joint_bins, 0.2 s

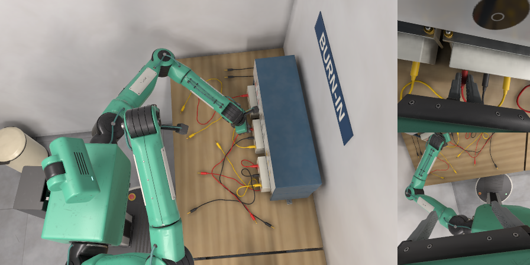R joints 128 -1 -60 83 -53 103 -83, 312 146 651, -3 26 -97, 11 -96 -26, 110. L joints 59 66 -78 101 57 -60 49, 614 427 42, 39 4 -92, 12 -99 1, 11. Torso joints 707. Base. Camera 529 -247 1611, -9 38 -92, 100 5 -8

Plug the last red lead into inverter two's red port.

127 128 128 127 128 128 127 255 128 125 128 123 129 128 125 12 128 128 128 128
